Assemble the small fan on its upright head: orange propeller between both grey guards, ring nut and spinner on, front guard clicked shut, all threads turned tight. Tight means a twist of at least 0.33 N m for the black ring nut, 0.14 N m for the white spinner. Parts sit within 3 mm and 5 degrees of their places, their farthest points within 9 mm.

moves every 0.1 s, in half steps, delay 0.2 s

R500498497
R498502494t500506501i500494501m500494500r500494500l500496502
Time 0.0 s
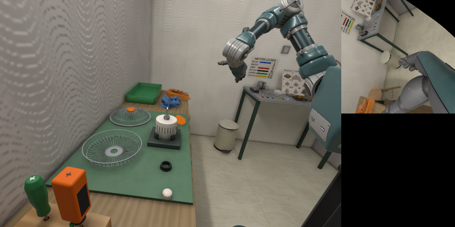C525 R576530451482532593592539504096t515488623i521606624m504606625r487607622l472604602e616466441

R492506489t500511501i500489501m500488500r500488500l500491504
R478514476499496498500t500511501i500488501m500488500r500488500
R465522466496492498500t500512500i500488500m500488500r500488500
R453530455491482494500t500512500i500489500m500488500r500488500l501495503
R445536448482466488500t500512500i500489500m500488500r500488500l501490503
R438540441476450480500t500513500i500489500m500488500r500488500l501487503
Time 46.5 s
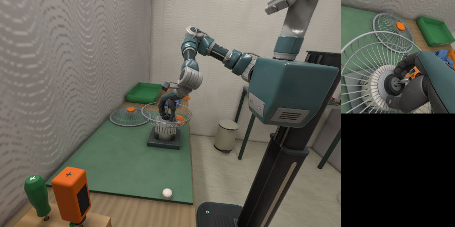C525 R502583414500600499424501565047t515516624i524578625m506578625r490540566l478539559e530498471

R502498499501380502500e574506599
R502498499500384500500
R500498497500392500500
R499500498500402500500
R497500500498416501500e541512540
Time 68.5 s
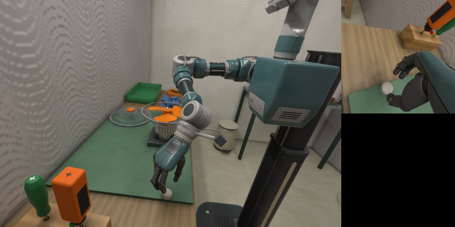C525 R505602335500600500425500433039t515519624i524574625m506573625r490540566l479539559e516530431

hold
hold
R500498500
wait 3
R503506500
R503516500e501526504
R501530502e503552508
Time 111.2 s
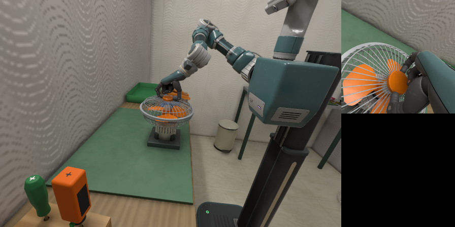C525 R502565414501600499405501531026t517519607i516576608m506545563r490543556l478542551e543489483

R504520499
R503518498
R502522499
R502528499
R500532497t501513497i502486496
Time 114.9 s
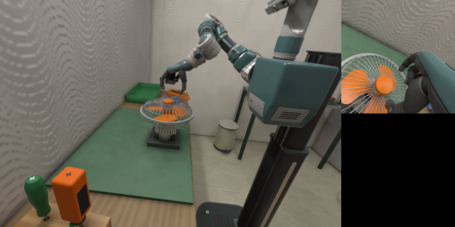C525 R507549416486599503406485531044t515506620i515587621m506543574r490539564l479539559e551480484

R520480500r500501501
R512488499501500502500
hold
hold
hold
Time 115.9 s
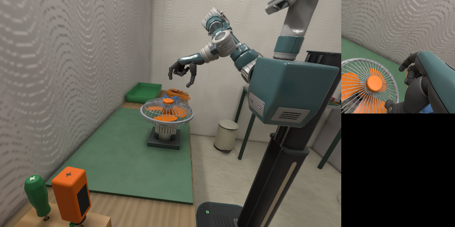C525 R512543416476597507408475530043t516507620i515587621m506543574r490540566l478539560e554476483

hold
hold
hold
hold
hold
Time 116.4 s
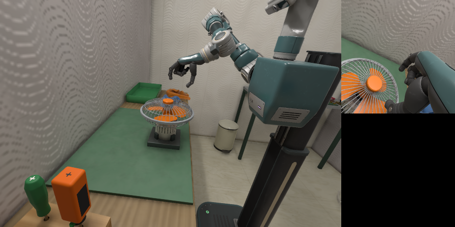C525 R512543416476597507408475530043t516507620i515587621m506543574r490540566l478539560e554476483

done
